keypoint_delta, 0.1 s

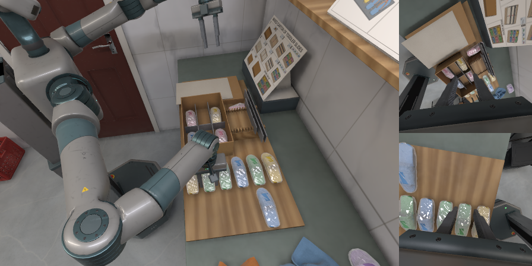R -25 729 355, 0 100 0, -99 0 -10, 49. L 20 442 912, 10 92 -38, 94 -21 -26, 48. Base. Camera 1631, -6 76 64, 100 8 0

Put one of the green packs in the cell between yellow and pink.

R501510499505500500496501499 L500500500 B500500500
